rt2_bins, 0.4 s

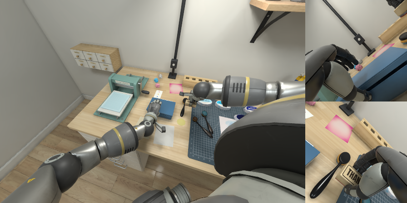R 492 -441 843, 0 0 -100, 71 -70 0, 25, tips 13 19 104, 18 57 105, 3 57 105, -11 56 102, -23 54 92. L 567 -271 801, 46 -45 -76, -54 54 -64, 57, tips 13 -4 105, 17 -74 105, 4 -74 105, -10 -74 102, -23 -76 92. Camera 202 -37 1323, 61 -32 -73, -47 -88 0

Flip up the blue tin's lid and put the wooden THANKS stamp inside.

0 128 128 128 128 128 128 221 128 128 128 128 128 128 128 128 128 128 128 128 128 128 128 129 127 150 114 114 128 75 128 128 127 128 128 128 128 128 128 128 128 128 128 128 128
